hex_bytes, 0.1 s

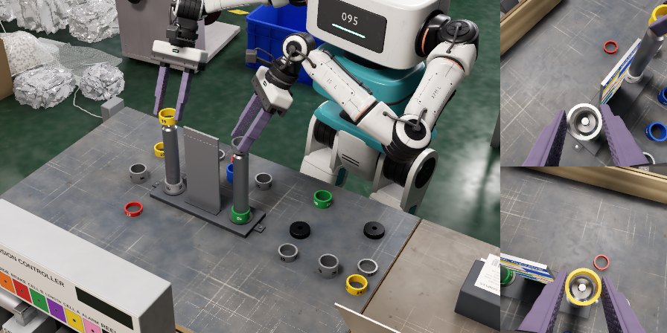R -193 931 1405, -21 87 -45, -91 0 42, 46. L -15 932 1294, -49 86 -13, -26 0 97, 46. Base. Camera 1187, 0 62 79, 100 -1 0

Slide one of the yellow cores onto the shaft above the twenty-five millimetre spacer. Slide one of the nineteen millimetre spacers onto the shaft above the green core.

7D380084E800800800AD57EB80D834800800800B04800800800
